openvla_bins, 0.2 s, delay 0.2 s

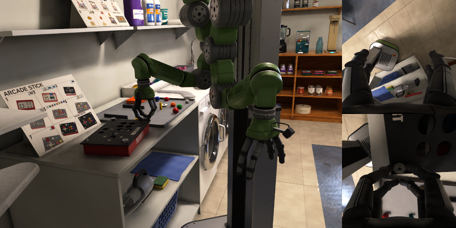R -119 14 1358, 5 96 29, -97 -2 23, 23, tips 18 -18 147, 18 21 147, -18 7 143, -18 -8 143. L 267 150 840, 5 96 29, -81 21 -55, 126, tips 18 74 147, 18 -74 147, -18 -74 147, -18 74 147. Base. Camera 477, -5 -96 -29

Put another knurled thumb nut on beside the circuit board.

122 128 127 124 44 102 73 128 124 128 128 132 127 128 135 130 128 121 130 128 128 128 128 128 128 255 128 128 128 128 128 128 128 128 128 128 128 128 128 128 128
